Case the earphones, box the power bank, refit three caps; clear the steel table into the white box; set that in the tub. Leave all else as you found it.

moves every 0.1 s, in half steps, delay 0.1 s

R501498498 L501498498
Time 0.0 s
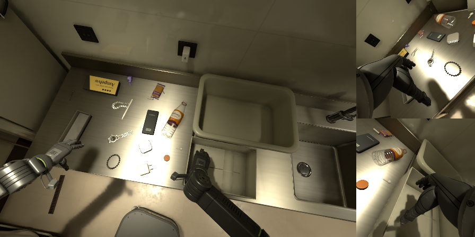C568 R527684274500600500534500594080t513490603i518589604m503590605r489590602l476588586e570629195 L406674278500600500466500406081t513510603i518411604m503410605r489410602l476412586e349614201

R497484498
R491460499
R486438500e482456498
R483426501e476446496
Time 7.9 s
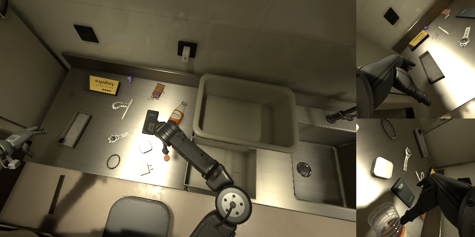C568 R483690313515593533404505529060t513489603i513588604m505537563r492534556l482532550e546631239 L369674291500600500483500401081t513510603i518411604m503410605r489410602l476412586e326615205

R469482453430550545500e496506507
R471480461442540536500e497504505
R477482470455530528500e497504505
R486486478468520519500
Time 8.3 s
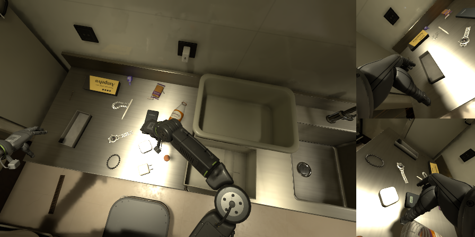C568 R477688305495600494416499554060t513489603i513588604m505537563r492534556l482532550e545632239 L369674291500600500483500401081t513510603i518411604m503410605r489410602l476412586e326615205

R490490486481510511500
hold
R499496494496502502500
R502498497
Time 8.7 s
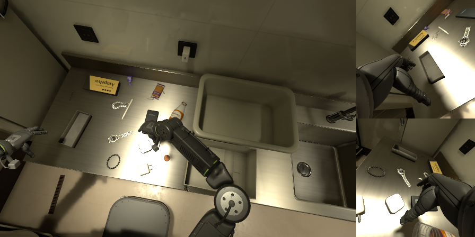C568 R475686303488598483420500559060t513489603i513588604m505537563r492534556l482532550e545632240 L369674291500600500483500401081t513510603i518411604m503410605r489410602l476412586e326614205

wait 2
R501500498
hold
Li499500500m500510501r500506501l500501500
Li497500500m500537490r500528499l501515506
Li496500500m501550470r501552479l504541500
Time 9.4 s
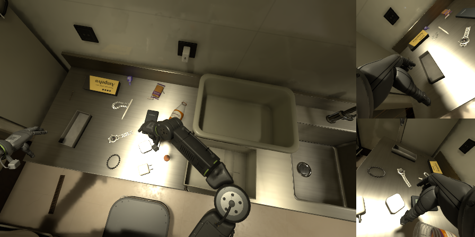C568 R475686303488598483420500560060t513489603i513588604m505537563r492534556l482532550e545632240 L369674291500600500483500401081t513510603i517411604m503416606r489414603l476413586e326614205

Li496500500m502538462r502548457l506553479
Lm502517470r500528459l504538462
Lm501504486r500505475l501515465
Lm500502494r501500491l500500483
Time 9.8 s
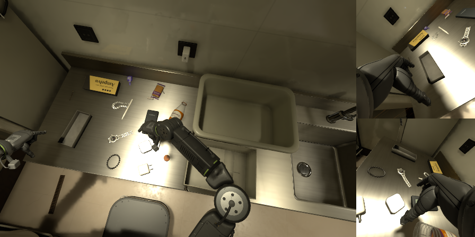C568 R475686303488598483420500560060t513489603i513588604m505537563r492534556l482532550e545632240 L369674291500600500483500401061t513510603i513412604m505462568r491467562l482468562e326614205

Lm500501496r500499497l501499494
Lm500500497r501500498e491520503
Lr500500498e473558508
Ll500500499e460594514
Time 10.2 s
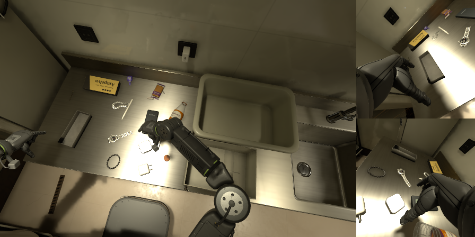C568 R475686303488598483420500560060t513489603i513588604m505537563r492534556l482532550e545632240 L369674291500600500483500401060t513511603i513412604m505463563r491466557l482467551e325617205

Lr500500499e458612520
Le465614524
Le475602527
Le483584525
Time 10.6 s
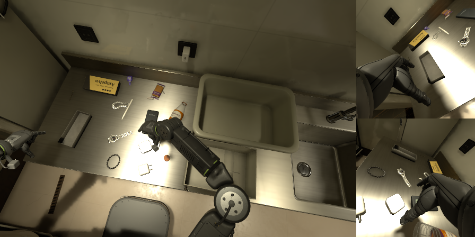C568 R475686303488598483420500560060t513489603i513588604m505537563r492534556l482532550e545632239 L368674291501600500483500401060t513511603i513412604m505463562r492466555l482467550e320630206

Le491570525
Le494554520
Le496542517
Le498536518
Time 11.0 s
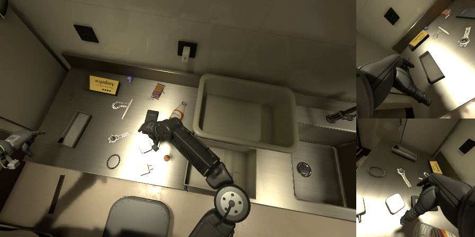C568 R475686303488598483420500560060t513489603i513588604m505537563r492534556l482532550e545632239 L369674291501600500483500401060t513511603i513412604m505463562r492466555l482467550e317644210

Le499530516
Le500526514
Le499522512
Re499502502 Le501522510
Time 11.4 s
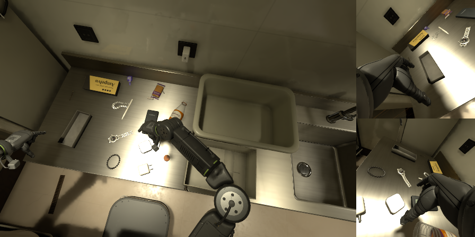C568 R475686303488598483420500560060t513489603i513588604m505537563r492534556l482532550e545632239 L369674291500600500483500401060t513511603i513412604m505463562r492466555l482467550e317648212

hold
Re499498502 Le501518510
hold
Re499498502 Le501520510
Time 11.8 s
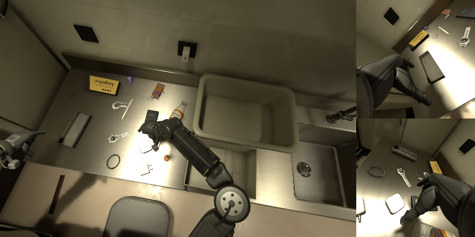C568 R475686303488598483420500560060t513489603i513588604m505537563r492534556l482532550e545632239 L369674291500600500483500401060t513511603i513412604m505463562r492466555l482467550e317651213

Rt500505501i500495501 L517502499502504504500t500495501i500504501
L545510504506512509500
Rt500505501 L583522509513520516500t500495501
Rt500506501i500498500m500500499 L620532515519530522500t500492502i500504501
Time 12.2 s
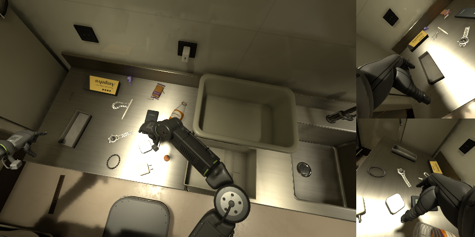C568 R475686302488598483420500560052t513494604i513580606m505537563r492534556l482532550e545632239 L372675291497600501480501402053t513506604i513419606m505463562r492466555l482467550e318651217

Rt500519502i500487501m500500498r500500498l501501499 L646540515523538527500t500499500i500497499e538454609
Rt500504501i500502500m500500499r499500500l501500500 L661544513525542531500e559442632
Rt500514501i500492501m500500499r500500498l500501499 L668546508527542532500
Rt500490498i500513497m500500501r500500501l500500501 L669546502528544530500
